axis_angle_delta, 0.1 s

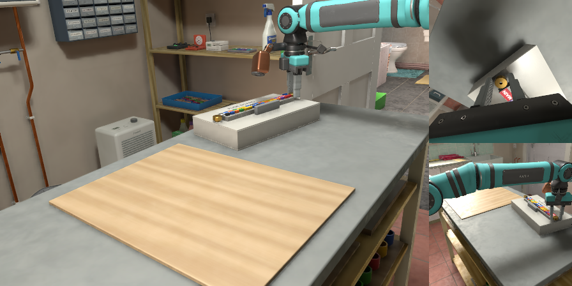R 890 -97 78, 0 0 -100, -84 54 0, 33. Base. Camera 236 954 377, 65 -67 -35, -73 -68 -6

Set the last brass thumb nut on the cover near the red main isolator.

position: 0.0 0.0 -0.1; rotation: 0.15 0.22 0.96 0.1; gripper: 3.4
base: 0.0 0.0 0.0
